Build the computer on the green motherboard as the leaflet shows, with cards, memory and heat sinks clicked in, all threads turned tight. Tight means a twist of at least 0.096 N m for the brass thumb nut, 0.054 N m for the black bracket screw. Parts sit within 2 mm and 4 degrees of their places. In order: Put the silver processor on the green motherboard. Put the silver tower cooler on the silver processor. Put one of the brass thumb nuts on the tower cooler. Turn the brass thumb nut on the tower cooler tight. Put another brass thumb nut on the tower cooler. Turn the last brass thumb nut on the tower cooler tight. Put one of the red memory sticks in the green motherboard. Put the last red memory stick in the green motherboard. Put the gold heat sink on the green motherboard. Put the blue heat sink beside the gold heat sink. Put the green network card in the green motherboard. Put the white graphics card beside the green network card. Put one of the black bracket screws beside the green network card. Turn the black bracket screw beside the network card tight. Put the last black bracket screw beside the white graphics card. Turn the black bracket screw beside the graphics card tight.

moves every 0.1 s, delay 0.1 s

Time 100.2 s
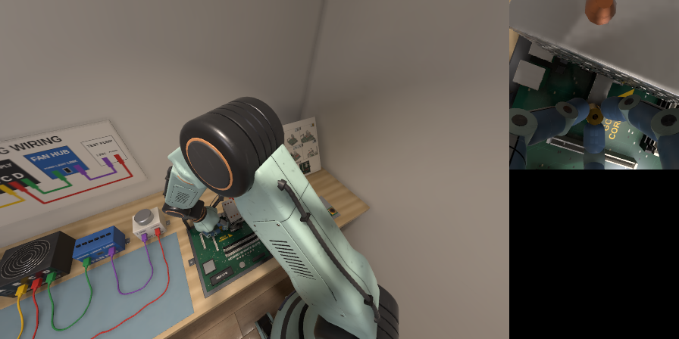C545 R464661331530594516537504407012t500487647i513508646m489507647e492534295

R500500500500501500500t500516490i477487486m520488485
R500500500502506501500t500518489i476486483m523487483
R500500501504511502500t500518489
R500500500504513502500t500518489i475485482
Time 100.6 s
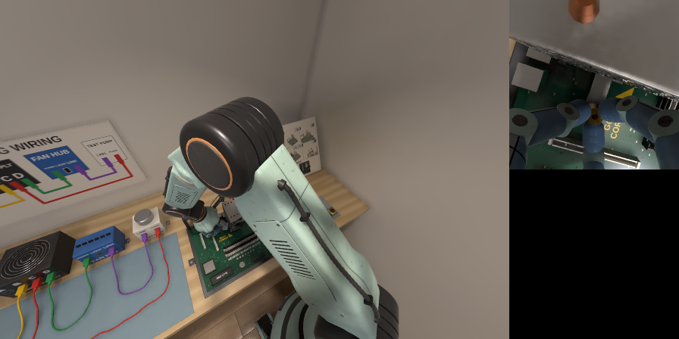C545 R464661331530594516529507404007t500489645i511506646m491505645e492534295

R500500500504514502500t500518489i474485481m523487483
R500499500504514502500t500520487i471485478m523486481
R500499500505514503500m523485481
R500499500505514503500t500522486i468485475m524484480
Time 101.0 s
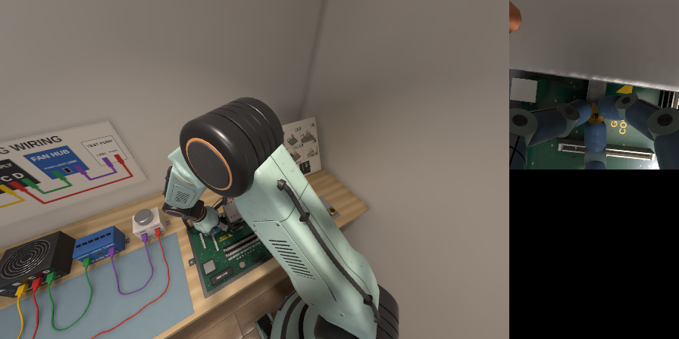C545 R464661331530594516511513401007t500489645i513505646m492506645e492534295

R500499500505514502500t500524484i465484471m525481477
R501499500504513502500i464485471
R501499500504513502500
R501499499505514502500i463487471m523480478
